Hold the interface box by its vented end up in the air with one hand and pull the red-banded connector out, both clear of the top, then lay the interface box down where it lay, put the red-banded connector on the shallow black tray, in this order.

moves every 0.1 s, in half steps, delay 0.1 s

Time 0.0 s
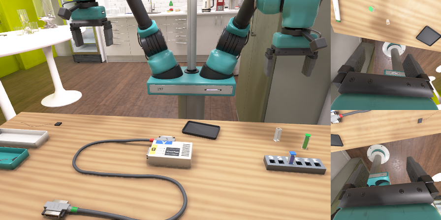C528 R439539433501600500401501517094 L584560401500600500401500516094

hold
R507508493497502497500 L494502498500504500500
R519518482491504495500 L484506494500510500500
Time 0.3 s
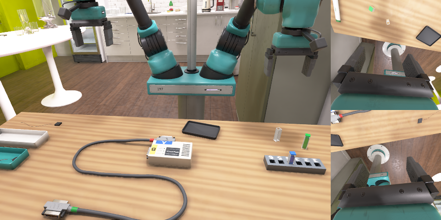C528 R439539433501600500402501517094 L584560401500600500401500517094

R535532467485506492500 L470510489500518500500
R551544455479510487500 L458512484500526500500
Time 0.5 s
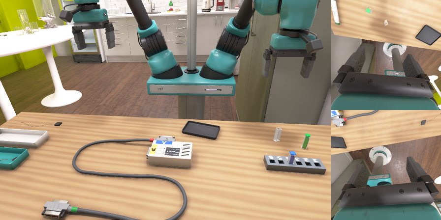C528 R442542430503600496402504519094 L581561400500600500402500521094

R561554447476514482500 L448516480500530500500
R563552447473516479500 L445518481500532500500
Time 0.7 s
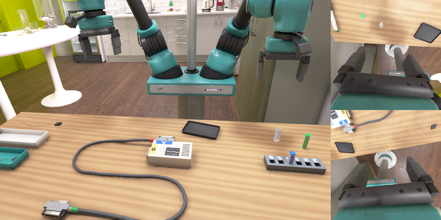C528 R448547425508599488403511523094 L576562398500600501405500532094

R565548448473516479500 L444518479500534500500
R562544454475518480500 L446516479500534500500
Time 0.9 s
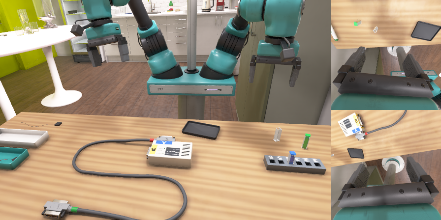C528 R455553419515596478406521527094 L570564396500600501410500543094

R560542457475518477500 L444518479500534500500
R557536460476518476500 L444518479499534501500
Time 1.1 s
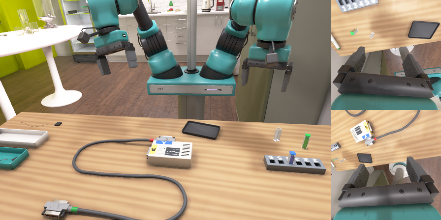C528 R462558414520593468410530532094 L564566393500600501416500555094

R555534463477520477500 L442518478499534501500
R552532466477520477500 L444518479500534500500
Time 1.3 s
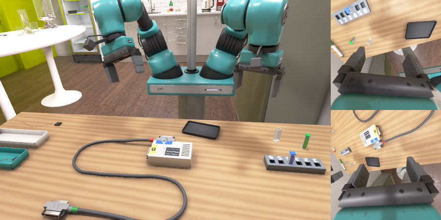C528 R468561410525587459416541535094 L558568391500600500424500565094

R548528470477520477500 L445518481500534500500
R545526473479520476500 L444520479500534500500
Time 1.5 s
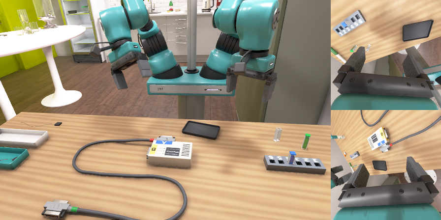C528 R473565406529582450422550537094 L552570389500600501434500575094

R543522476480520477500 L444520479500534500500
R538522478480520477490 L441520479499534501500
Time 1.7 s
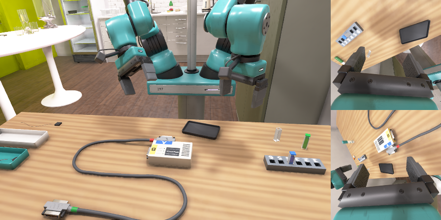C528 R479568403532573440432562539094 L544573386500600501447499585094

R536518484480522477500 L444522479499534501500
R533516487482522476479 L445524478499534499500
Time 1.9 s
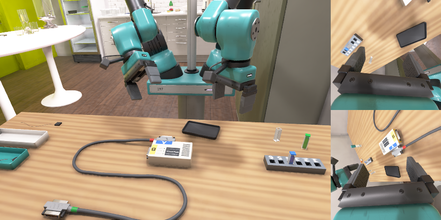C528 R483570401532566432441570540085 L538575383500600500458500591094

R526514489480520477500 L444524479499534499500
R524514492480520477487 L444524479500534500500
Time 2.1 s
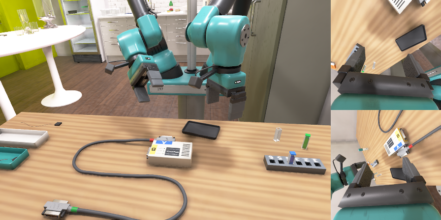C528 R485571400532560427448576540073 L533577381501600500467500594094

R521512495480522477500 L444528479500534500500
R517510499480522477488 L442530478499534501500
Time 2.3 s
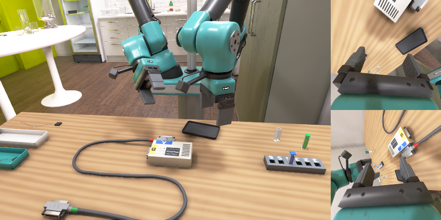C528 R488573399531552420458583537063 L527580379501600500480500598094

R511506502480520477500 L445530481499532501500
R509506505480520477488 L446534479500532500500
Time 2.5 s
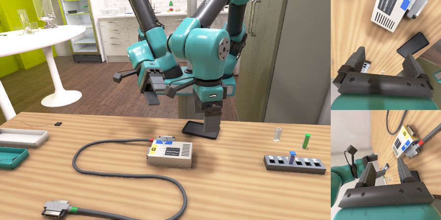C528 R489573399528543414469589534052 L521583377500600500492500600094

R505504510482520478500 L452532482500528500500
R503504511480520480500 L459530485500524500500
